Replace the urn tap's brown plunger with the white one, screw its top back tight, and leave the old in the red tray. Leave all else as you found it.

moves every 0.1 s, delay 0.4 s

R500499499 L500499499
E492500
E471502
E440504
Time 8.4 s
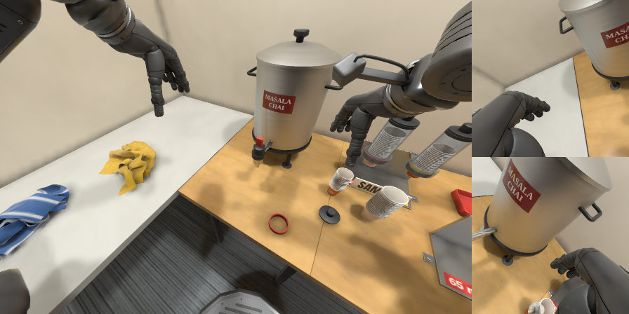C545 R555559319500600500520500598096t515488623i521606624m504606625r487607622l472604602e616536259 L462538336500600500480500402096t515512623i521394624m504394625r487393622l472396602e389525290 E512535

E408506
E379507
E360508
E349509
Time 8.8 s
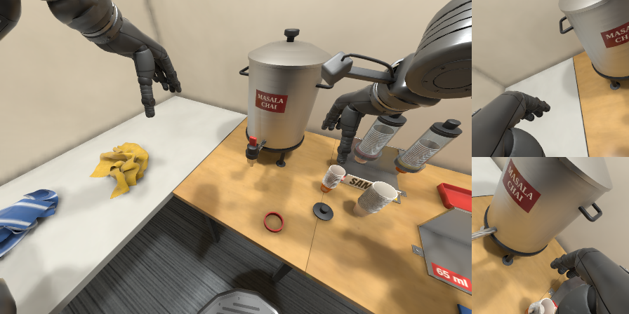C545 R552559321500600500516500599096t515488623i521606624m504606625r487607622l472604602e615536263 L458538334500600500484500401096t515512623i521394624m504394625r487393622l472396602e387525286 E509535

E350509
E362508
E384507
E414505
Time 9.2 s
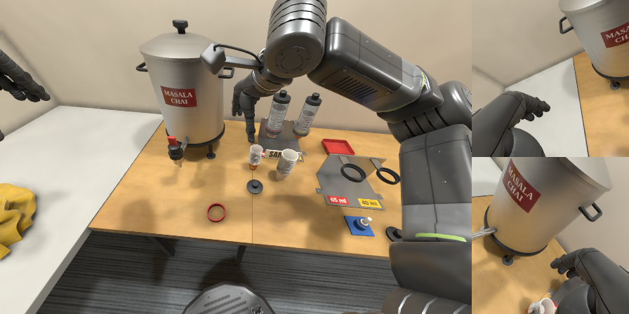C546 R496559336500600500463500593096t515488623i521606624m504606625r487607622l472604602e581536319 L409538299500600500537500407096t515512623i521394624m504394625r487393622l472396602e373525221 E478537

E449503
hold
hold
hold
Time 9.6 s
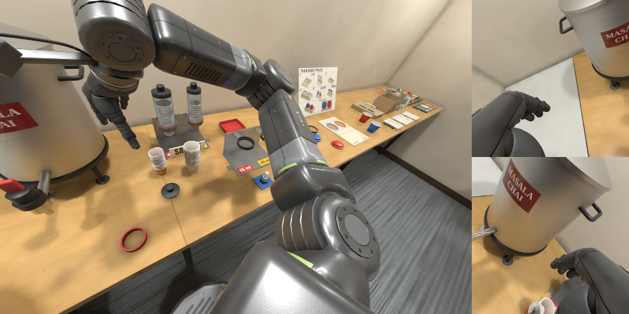C544 R438560318500600500418500557096t515488623i521606624m504606625r487607622l472604602e518537351 L385538239500600500582500443096t515512623i521394624m504394625r487393622l472396602e398526155 E444539

hold
hold
hold
E502500
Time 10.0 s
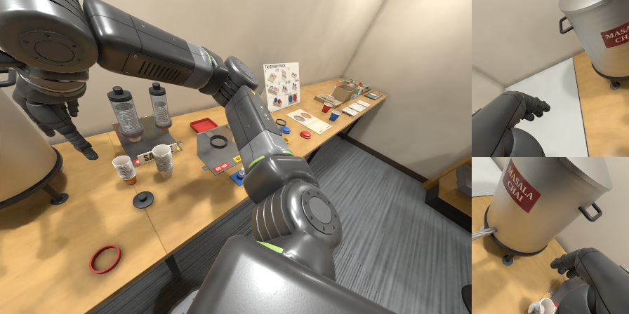C543 R427560310500600500412500547096t515488623i521606624m504606625r487607622l472604602e502537352 L385539225500600500589500454096t515512623i521394624m504394625r487393622l472396602e408526143 E437539

E519498
E549495
E580491
E599489
E598489
E576491
hold
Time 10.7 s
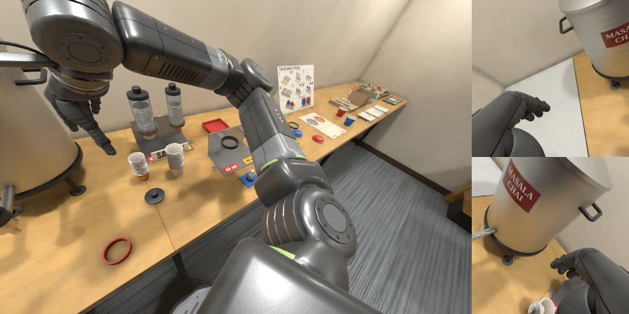C544 R437560318500600500418500557096t515488623i521606624m504606625r487607622l472604602e516537351 L385539238500600500583500444096t515512623i521394624m504394625r487393622l472396602e399526154 E444538

hold
hold
hold
hold
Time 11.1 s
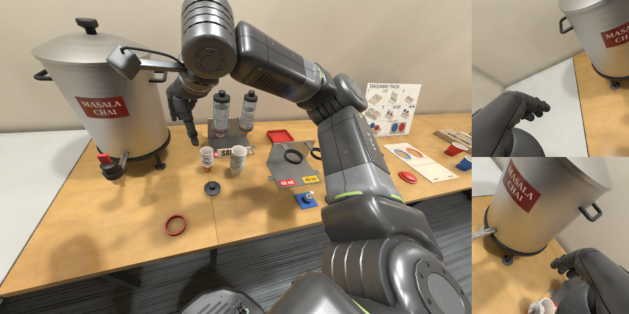C544 R472560333500600500443500582096t515488623i521606624m504606625r487607622l472604602e558537336 L395538277500600500557500418096t515512623i521394624m504394625r487393622l472396602e378525193 E465536

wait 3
Li501500500r500507501l500501501
Li502500500m501500500r500533498l502518507
Lm502500500r502561474l505549500
Li502500500r502553453l507562474
Lr504528453l505542452
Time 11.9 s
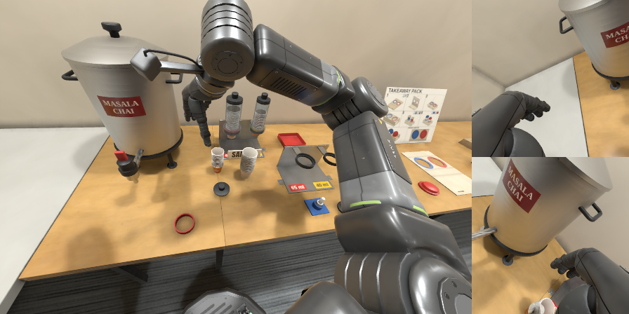C544 R479560334500600500449500586096t515488623i521606624m504606625r487607622l472604602e565537331 L399538284500600500552500414096t515512623i521394624m504394625r487393622l472396602e376525201 E468536

Lr502506474l503514463
Lr500501492l500498483
Lr500500495l500499494
hold
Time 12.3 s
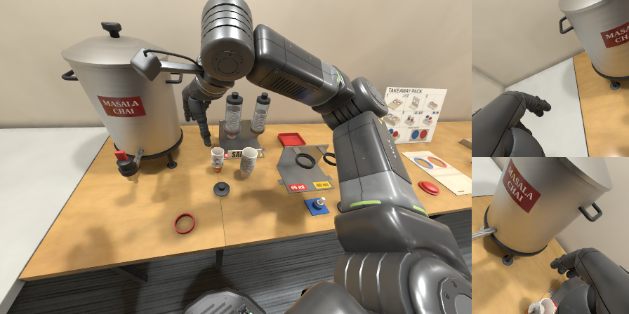C544 R479560334500600500449500586096t515488623i521606624m504606625r487607622l472604602e565537331 L399538284500600500552500414096t515512623i523395624m506394625r489454595l476448600e376525201 E468536

Ri501500500r500494501l500499500
Ri502500500m501500500r500467498l502482507
Rm502500500r502439474l505451500
Rm502500500r502446453l507438474
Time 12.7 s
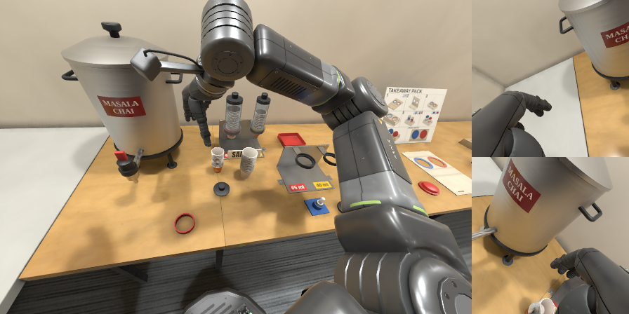C544 R479560334500600500449500586096t515488623i521606624m504606625r487607622l472604602e565537331 L399538284500600500552500414096t515512623i524395624m506394625r490460569l478461562e376525201 E468536

Ri501500500r504472453l505458452
Rl503486463
Rl500502483
Rl500501496
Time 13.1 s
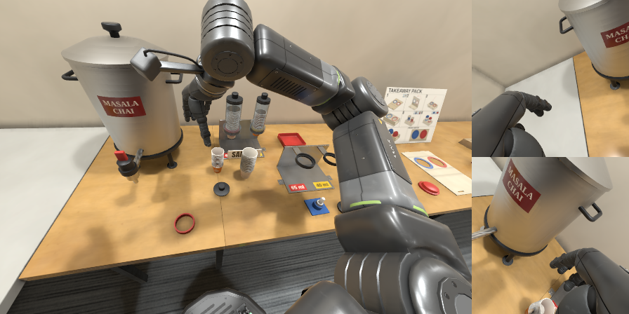C544 R479560334500600500449500586096t515488623i523605624m505606625r486567616l473580609e565537331 L399538284500600500552500414096t515512623i524395624m506394625r490460566l478461560e376525201 E468536

R504500500500499500500t500505501i500492501m500495500r500501496l501501497 L502499500500502500500t500495501i500508501m500505500
R512502502500498500500t500510501i500486501m500489500 L503500501500505500500t500490501i500514501m500511500
R521504505500496500500t500511501i500486500m500488500 L504501503500508500500t500489501i500514500m500512500
R529506507500494500500t500513500i500489500m500488500 L506502505500512500500t500487500i500511500m500512500
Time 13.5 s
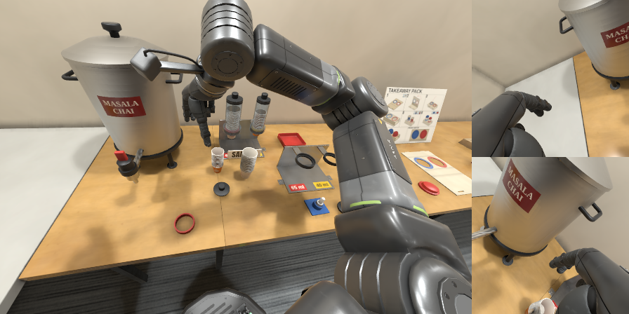C544 R479560334500600500449500586096t515488623i524605624m506606625r490539570l478538564e565537331 L399538284500600500552500414096t515512623i524395624m506394625r490460566l478461560e376525201 E468536

R533507508500493501500t500512500i500488500m500488500 L507502506501515500500t500488500i500510500m500512500
R533508508500493501500t500512500i500488500m500488500 L507503507500516500500t500489500i500505500m500511500
R528507507500494500500t500513500i500488500m500488500 L508504507500517500500t500494500i500504500m500505500
R520504505500496500500t500511500i500488500m500488500 L508504507500518500500t500498500
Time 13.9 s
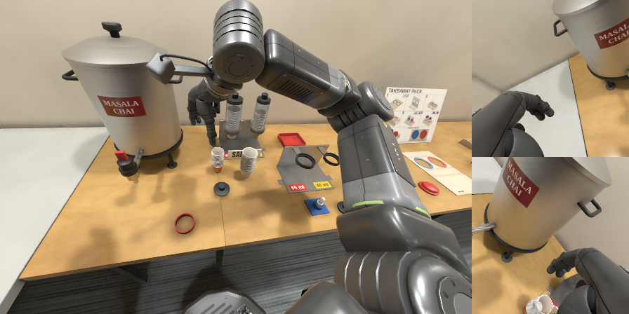C544 R484561336500600500446500584082t515497624i524592625m506596625r490540566l479540560e571539330 L400539284500600500545500411081t515503624i524408625m506404625r490460566l478461560e376526201 E468536

R511502502500497500500t500510500i500489500m500488500 L506504507501518500500t500491499i499506499m500504499r500499498l501499499
R504500500t500509500i500495500m500489500 L506504507501518500500t500499500i500501500m500501500r500499500l501499500
Rt500508500i500497500m500495500 L507504506500517500500m500501500e499505505
Rt500503500m500497500 L508503507500518500500e500503507
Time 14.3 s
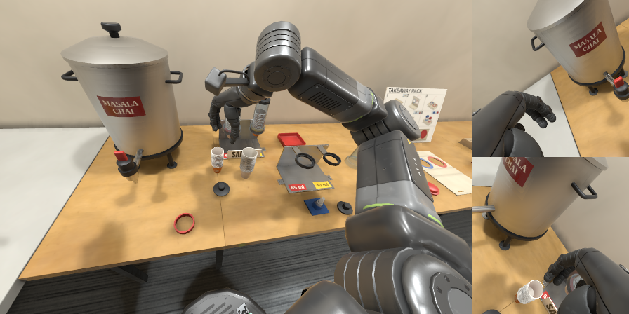C544 R497565339499600500438500578051t515512624i524577625m506581625r490540566l479540560e586545325 L403541288500600500523500403058t515490624i524417625m506417625r490460566l478461560e375529203 E468536

Rt500499500 L508503507500518500500t500501500e500504509
Rt500504499i500497499m500496499r500500499l500500499 L507504507500517500500e500504509
Rt500502500i500500499m500499500r500500499 L507504507500517499500e500506511
Rt500503500i500499500m500499500 L507503506500518499500
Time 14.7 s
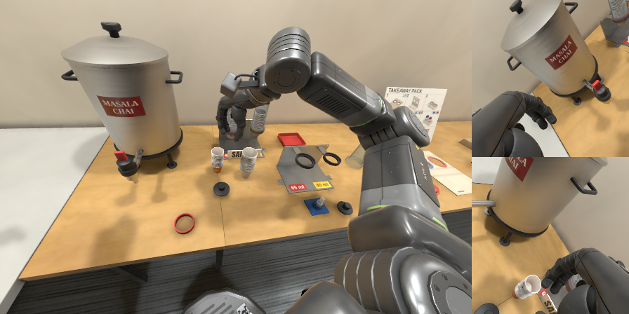C544 R500565340499600500436500576028t515524624i524567625m506568625r490540566l479540560e590546323 L405543291500600500496500400053t515487624i524420625m506418625r490459566l479461559e374532205 E468536

Rt500500501i500502500m500501500r500500501l500499500 L507504507500518500500
Ri500501501m500501500 L507503507500517500500
L508504507500517500500
L508504507501518500500
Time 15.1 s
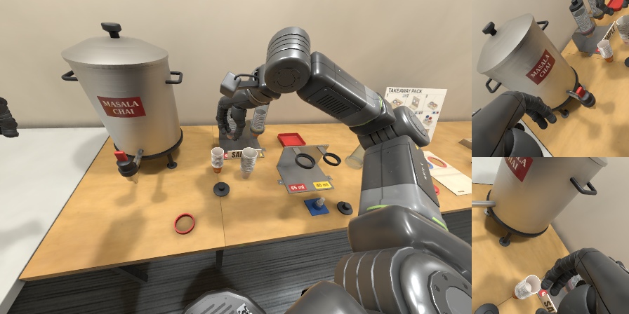C544 R500565340499600500436500577022t515527624i524565625m506565625r490540566l479540559e590546323 L408545295500600500469500405054t515488624i524419625m506418625r490459566l479461560e374534209 E468536

Rt500500499 L508504507500518500500
L507504507500518500500
L509505509500518500500e506503518
L512506512500517500500e508502521
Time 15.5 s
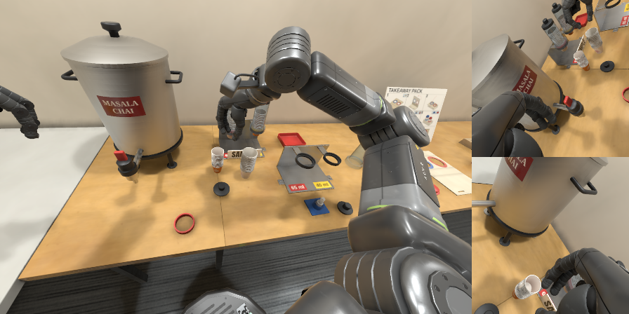C544 R500565340500600500436500577024t515527625i524566625m506566625r490540566l479539559e590546323 L411546298500600500448500415054t515488624i524419625m506418625r490459566l479461560e375536216 E468536

R501499499 L515508516500517500500e511503527
L517511519500518500500e513505529
L520512521500518500500
L521514523500517500500
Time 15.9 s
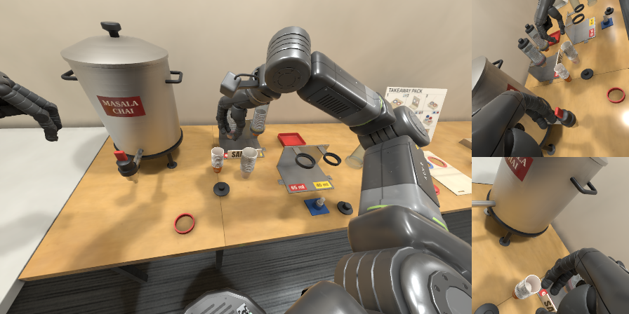C544 R500565340499600500436500577024t515527624i524566626m506566625r490540567l479539559e590546323 L415549302500600500424500435054t515488624i524419625m506418625r490459566l479461560e377538224 E468536

L522512523501517500500
L520512522501517500500
L517513518500516500500
L511514511500515500500
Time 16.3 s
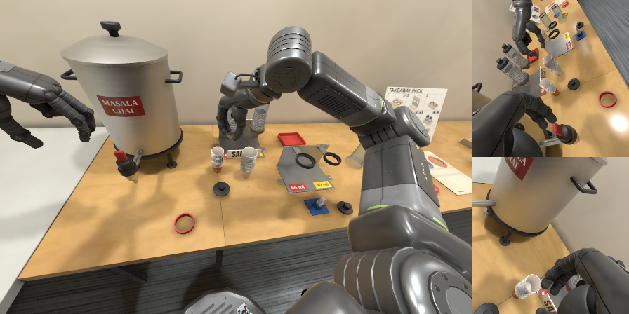C544 R500565340500600500436500577024t515527624i524566626m506566625r490540567l479539559e590546323 L423554310500600500409500458054t515488624i524419625m506418625r490459566l479461560e383539237 E468536

L504513504501512500500
L500511500501508500500
L500506498500505500500
L500502498500503500500
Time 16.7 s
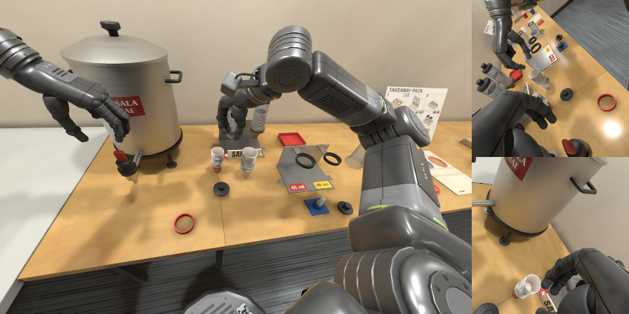C544 R500565340499600500436500577024t515527624i524566626m506566625r490540567l479539559e590546323 L431560320500600500402500482054t515488624i524419625m506418625r490459566l479461560e393542251 E468536

hold
hold
hold
hold
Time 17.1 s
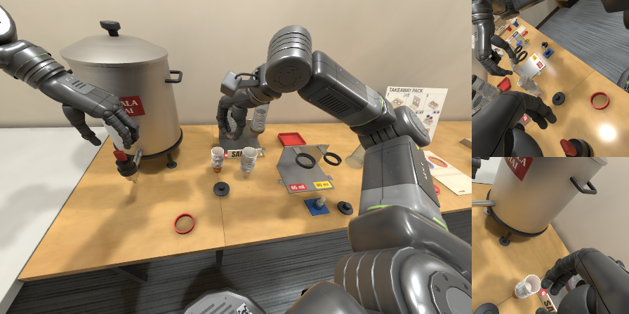C544 R500565340499600500436500577024t515527624i524566626m506566625r490540567l479539559e590546323 L432565322500600500400500495054t515488624i524419625m506418625r490459566l479461560e396544254 E468536

hold
R499498498 L499498497
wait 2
R500498498
hold
L500500498e500497499
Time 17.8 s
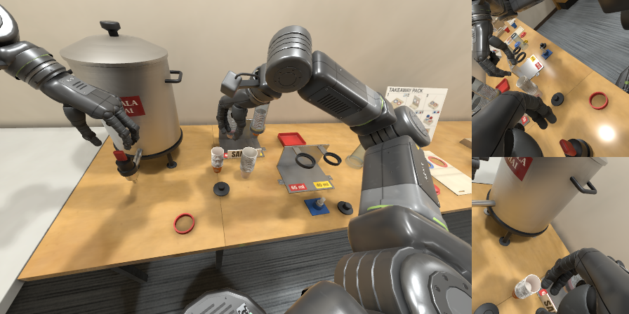C544 R500565340499600500436500577024t515527624i524566626m506566625r490540567l479539559e590546323 L432565322500600500400500497054t515488624i524419625m506418625r490459566l479461560e396544254 E468536

L500507498
L500515499
L500525500
L500530500
L500532499
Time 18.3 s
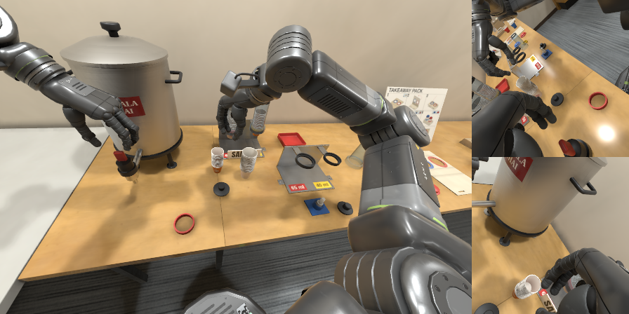C544 R500565340499600500436500577024t515527624i524566626m506566625r490540567l479539559e590546323 L432565321500600500400500497054t515488624i524419625m506418625r490459566l479461560e396544254 E468536

L500528498
L500523498e497510497
L500517498
L500510498
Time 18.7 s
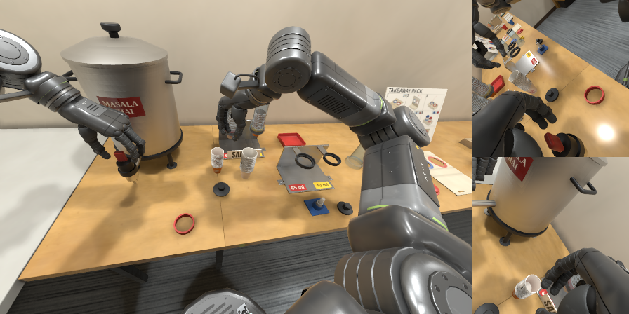C544 R500565340499600500436500577024t515527624i524566626m506566625r490540567l479539559e590546323 L432577322500600500400500497054t515488624i524419625m506418625r490459566l479461560e394550253 E468536

hold
L499499499
hold
Lt500498500i500502500m501502500
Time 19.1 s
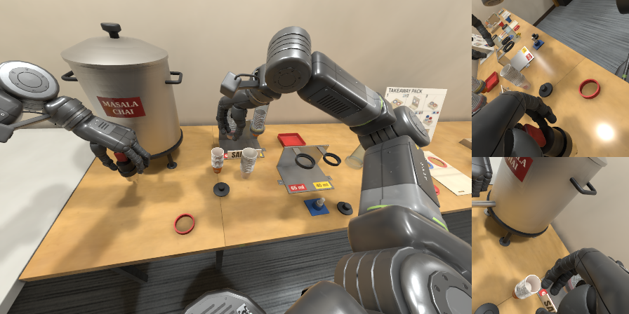C544 R500565340499600500436500577024t515527624i524566626m506566625r490540567l479539559e590546323 L433587322500600500400500497054t515488624i524419625m506418625r490459566l479461560e392555252 E468536

Lt500492500i500508500m501508500
L500498499500499500500t500488500i500512500m500512500
Lt500489500i500512500m500512500
Lt500502500i500511500m500512500
Lt501490498i499505499m500503499r500500499l500500499
L499500498500499500500t502475494i498509497m499507496r500500497l500500497
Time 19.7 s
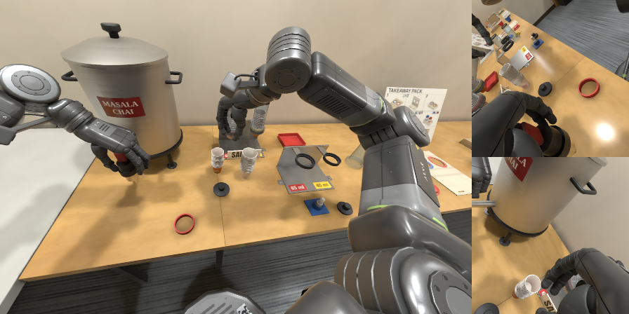C544 R500565340499600500436500577024t515527624i524566626m506566625r490540567l479539559e590546323 L432588322500600500400500497048t515485624i524422625m507421625r490459566l479461560e392556252 E468536

L498500498500495500500t503462488i498513495m499511494
L499499499500492500500t503466489i498515495m499513494r500500497l500500497
L500498499500488500500t505466489i497519495m500517494r500500497
L500498499500484500500r500500497l501499498
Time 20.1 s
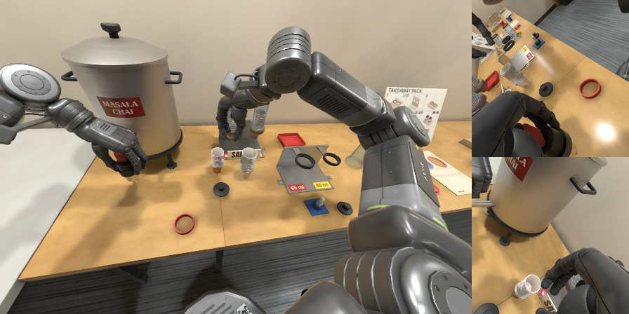C544 R500565340499600500436500577024t515527624i524566626m506566625r490540567l479539559e589546323 L433587322501600500400501496037t515483625i525431626m507431626r490459566l479461560e392556252 E468536

L500499499501475501500r500500497l501499498
L499499500501466501500t510465489r500500497l500499498e482496476
L499499500500459500500
L499499500500454500500t512465488r500499497l500500498
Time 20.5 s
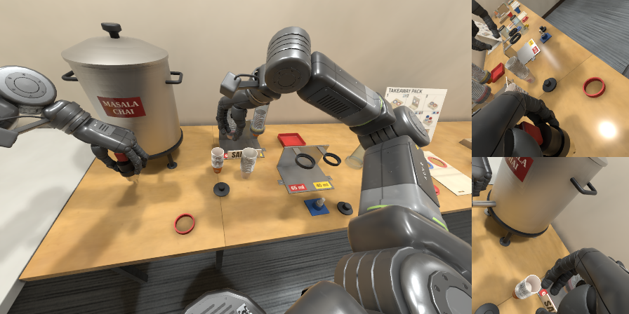C544 R500565340499600500436500577024t515527624i524566626m506566625r490540567l479539559e590546323 L432588322500600499401500485034t512479624i525430625m506429625r490459562l479460556e390557249 E468536

L499499499501452500500e488482480
L500499498501453500500
L501499497500454500500i498519494r499499499l500499499e500486498
L501499498500454500500e505495508
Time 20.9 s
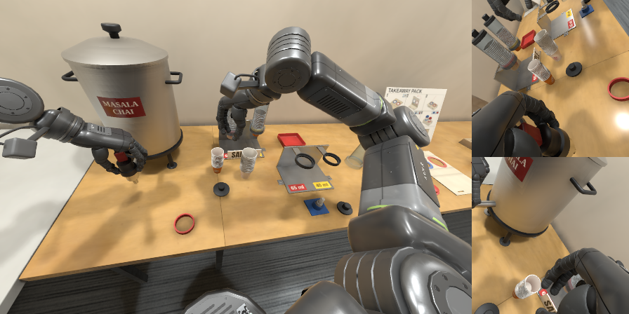C544 R500565340499600500436500577024t515527624i524566626m506566625r490540567l479539559e590546323 L432588322500600500414499449034t511479624i524430626m507429625r490459559l479459553e383555240 E468536

L501499498500453500500
L502499498500452500500t503466488m499516494r500499499
L502499499499450500500
L502499499499450501500e528482533
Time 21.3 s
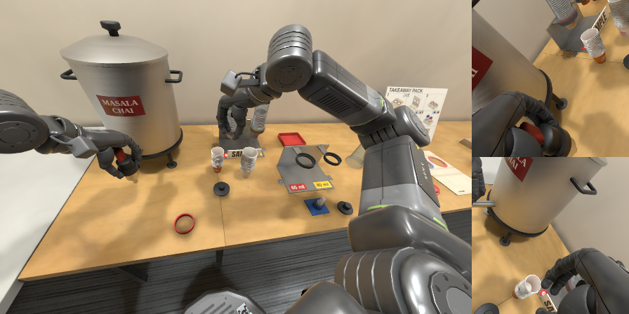C544 R500565340499600500436500577024t515527624i524566626m506566625r490540567l479539559e590546323 L432587322500600500475500403034t517479624i524429626m506430625r490458557l479459552e381548234 E468536

L501499499499449501500
L501499499499449501500e537476532
L501499499499451501500e539464525
L501499499499457501500e539465520
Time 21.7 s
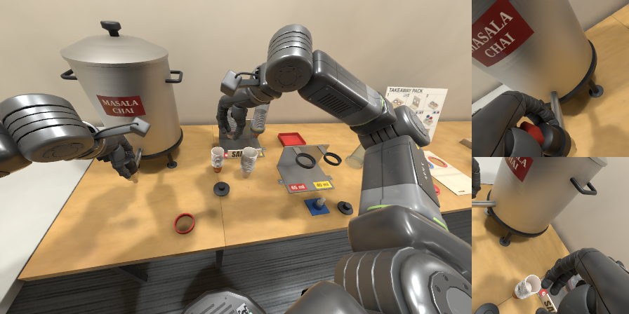C544 R500565340500600500436500577024t515527624i524566626m506566625r490540567l479539559e590546323 L432587322501600500545500411034t516479624i525430626m506430625r490457556l478458551e387545243 E468536

Re499498500 L501499499499465500500e533477515
L501499499500474500500e525484511
L501499499500484500500
L501499499499492500500e509497504
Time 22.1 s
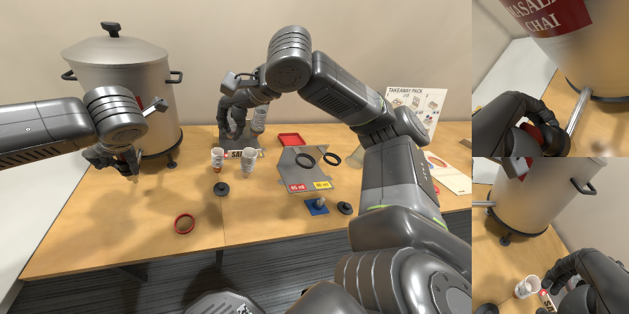C544 R500565340499600500436500577024t515527624i524566626m506566625r490540567l479539559e589546323 L432587322500600500594500465034t515479624i525430626m506430625r490457556l478458551e401533256 E468536

hold
hold
hold
Lt503480495i498511497m500509497
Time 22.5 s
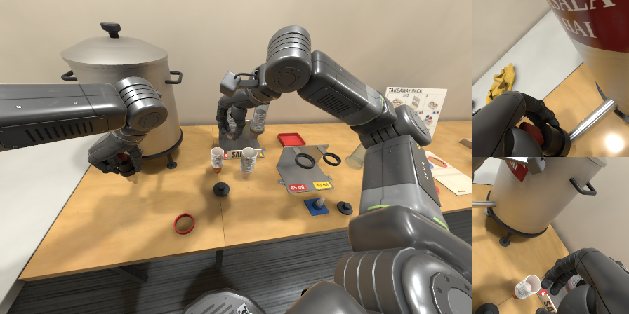C544 R500565340499600500436500577024t515527624i524566626m506566625r490540567l479539559e589546323 L432587322500600501600500505034t515479624i525430626m506430625r490457556l478458551e411526260 E468536

L501499499500501500500t500498500i500501500m500501500
Lt500501500i500499500m500499500
L501499499499503500500t500501500i500499500m500499500
L501499499499513500500t500501500i500499500m500499500
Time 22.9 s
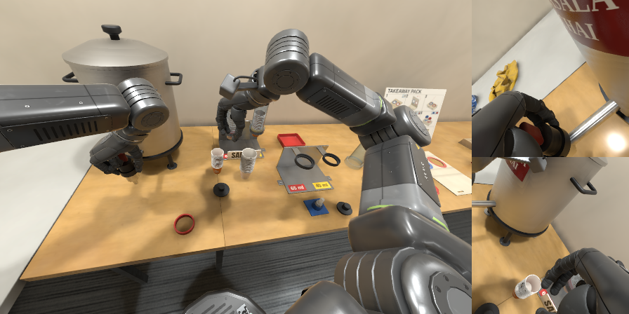C544 R500566340499600500436500577024t515527624i524566626m506566625r490540567l479539559e589546323 L432588322500600500600500507034t515479624i525430626m506430625r490457556l478458551e412526261 E468536

L500499499500525500500t500502500i500498500m500498500
L499499498500539499500t500506500i500494500m500493500r500502502l500501501e476493479
L500499498500550499500t500504500r500502506l500501503
L500499498500555500500i499497500m501497500r500500505l500501503
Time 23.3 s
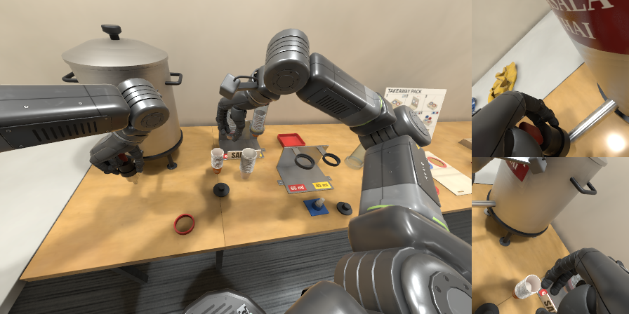C544 R500566340499600500436500577024t515527624i524566626m506566625r490540567l479539559e589546323 L432588322500600500600500502039t515481624i525427626m505427626r490457556l478458551e411526261 E468536

L499497498501555500500m501501500r500500503l501502506e463507465
L500499498500554500500t500499500r500500502
L500499498500554499500r500500502l501501504
L499500499500549499500r500500502e476519475
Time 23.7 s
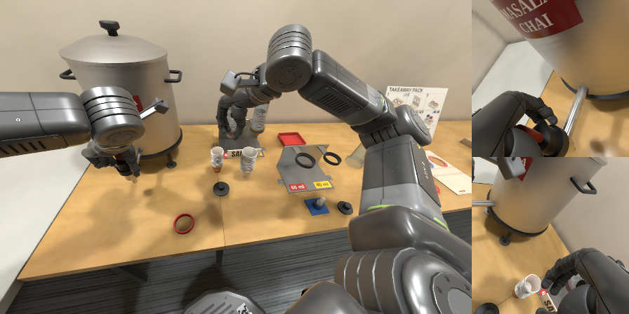C544 R500565339499600500436500577024t515527624i524566626m506566625r490540567l479539559e589545323 L432587322500600500582500443049t515485625i525422626m506420626r490459560l478459553e402523252 E468536

L498499500501544499500r500500502
L499499500501542499500r500500502l500500501
L500499499500541499500
L500499499500541500500r500501501e496535507
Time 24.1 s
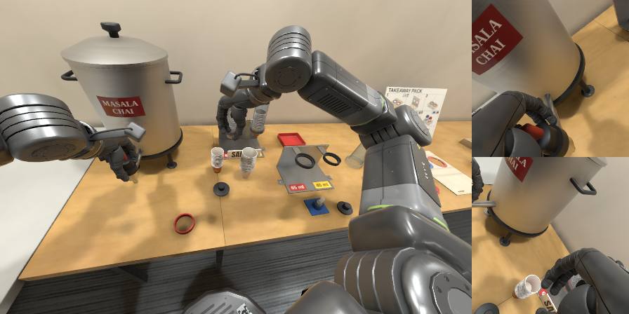C544 R500565340499600500436500577024t515527624i524566626m506566625r490540567l479539559e590546323 L433587322500600499515499401048t515485624i524421626m506422626r490459563l479461559e387529238 E468536

L499499499500542500500r500501501
L499500499500544500500
L500499499501547500500
L500500499501551500500
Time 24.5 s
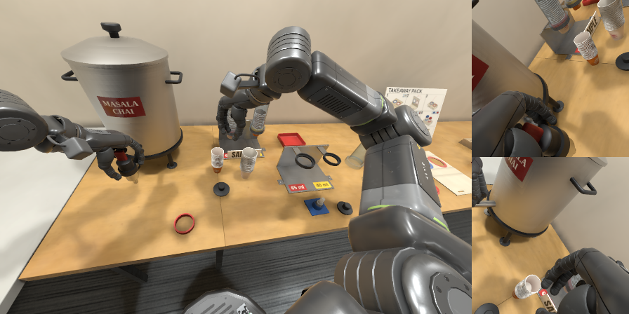C544 R500565340499600500436500577024t515527624i524566626m506566625r490540567l479539559e590546323 L433587322500600500454500411048t515485625i524421626m506422626r490459565l479461560e381538233 E468536

L500499499500550500500
L500499499500541500500
L500499498500528500500
L500499498500514501500
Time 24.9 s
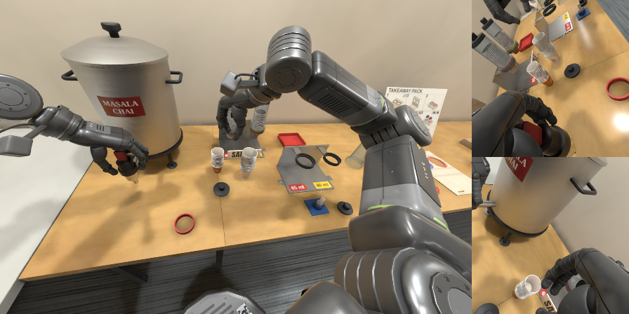C544 R500565340499600500436500577024t515527624i524566626m506566625r490540567l479539559e590546323 L432587322500600500408500461048t515485625i524421626m506422626r490460566l479461560e384550241 E468536

hold
hold
hold
Lt500495500i500505500m500505500
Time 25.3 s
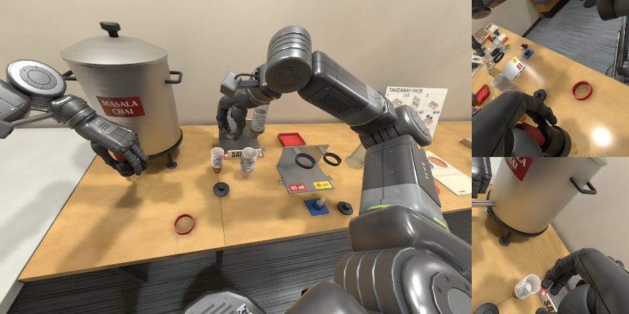C544 R500565340499600500436500577024t515527624i524566626m506566625r490540567l479539559e590546322 L432587322501600500401501513048t515485625i524421626m506422626r490460566l479461560e395553254 E468536

L499499499500497500500t500490500i500511500m500511500e498497498
L499499499500487500500t500488500i500513500m500513500e490498490
L500499498501475500500t500499500i500504500m500503500
L499499498501461500500t502492498i499502499m500502498r500500499l500500499
L499499499500450500500t503485497i499504498m499504497r500500497l501500497e472494464
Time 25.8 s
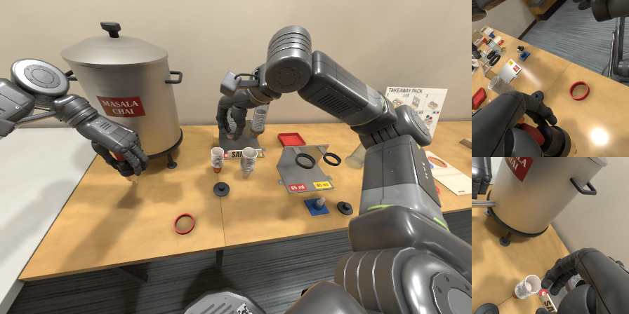C544 R500565340499600500436500577024t515527624i524566626m506566625r490540567l479539559e590546323 L432587322500600500401500514047t515484625i524422626m506422626r490460566l479461560e396552255 E468536

L499499499500448500500t503481496i499507498m499507497
L501498499501449500500t503483496i499508498r500500497l501499497e485466469
L501498499501453500500t502482496i499511498m500510497r500500497l501500497e495448475
L500498498501457499500r500500497l500500498e503449483
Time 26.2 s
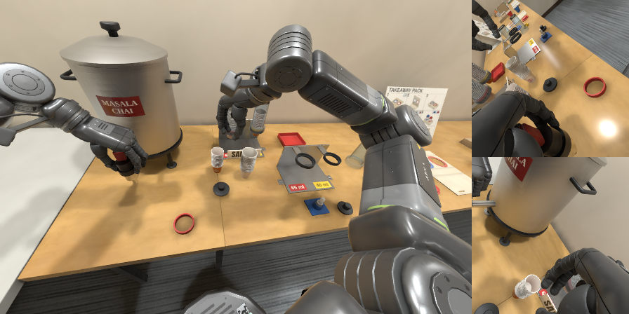C544 R500565340499600500436500577024t515527624i524566626m506566625r490540567l479539559e590545323 L432587322500600500401500487038t514482625i524429626m507429627r490460566l479461560e388552247 E468536

L500498499501460499500r500500497l500500498
L500498499500461500500
L501498499500460500500t504482496r500499497l500499498
L501498499500458500500
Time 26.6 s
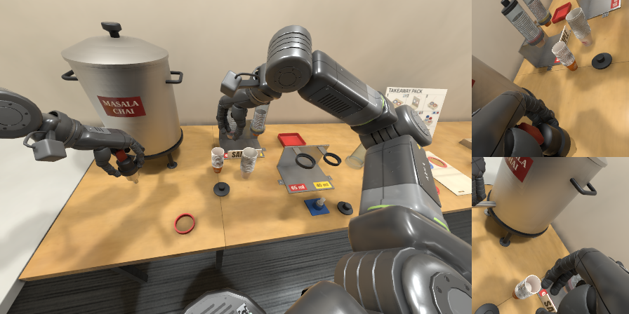C544 R500565340499600500436500577024t515527624i524566626m506566625r490540567l479539559e590546323 L432587322499600500443499418036t514479624i524429626m506428625r490460562l479461556e382538234 E468536

L501498499500453500500
L500498499500449500500r499499499l500499499
L500499499500446500500e536486533
L501498499500444500500
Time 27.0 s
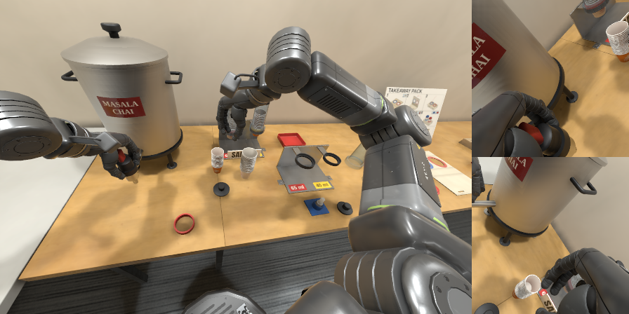C544 R500565340499600500436500577024t515527624i524566626m506566625r490540567l479539559e590546323 L432587322500600500491500400035t514479624i525429626m506428625r490460559l479461554e386525234 E468536

L501498499499443501500i498510498r500498499l500499499
R499499499 L501499499499446500500e539503533
L501498499499456500500
L501498499499468500500
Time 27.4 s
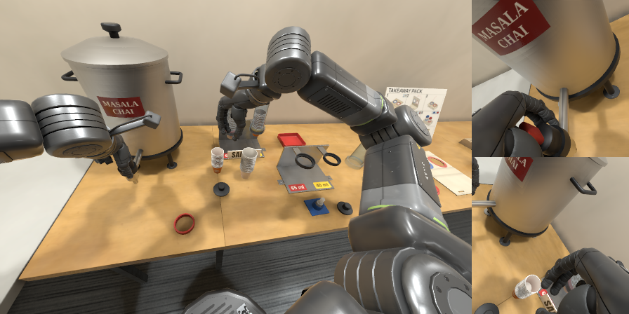C544 R500565340499600500436500577024t515527624i524566626m506566625r490540567l479539559e590546323 L432587322500600500558500418035t515479624i525429626m506428625r490459557l478459552e398518244 E468536

L501499498500483500500
L501499498500495500500
hold
hold
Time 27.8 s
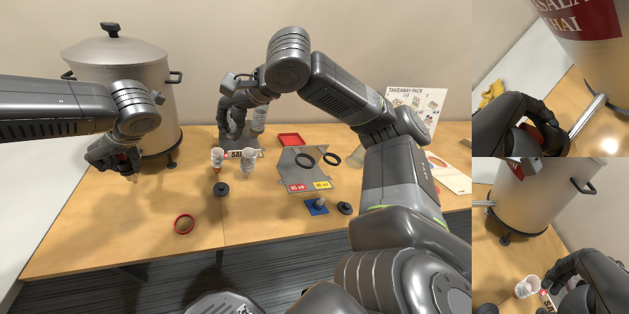C544 R500565340499600500436500577024t515527624i524566626m506566625r490540567l479539559e589546323 L432587322500600500600500491035t514479624i524429626m506429625r490457556l478458551e413518257 E468536

hold
hold
hold
L502499499
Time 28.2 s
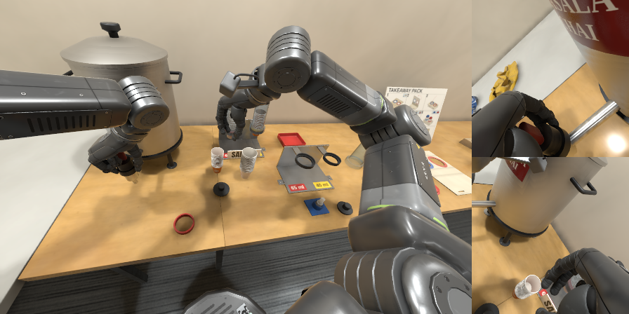C544 R500565340499600500436500577024t515527624i524566626m506566625r490540567l479539559e589546323 L432587322499600500600501506035t514479624i524429626m506429625r490457556l478458551e416519259 E468536

hold
hold
L500499499
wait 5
L500499499
hold
Lt504484497m500509498
Lt502493499i499504499m500504499
L501499499t500501500i500499500m500500499
L502499499i500499500m500499500
L501499499500501499500t500502500i500499500m500499500
L501499499500509499500t500502500i500499500m500499500
L500499499500521500500t500504500i500497500m500497500
L500499499500536500500t500504500i500494499m500495499r500502504l500502504
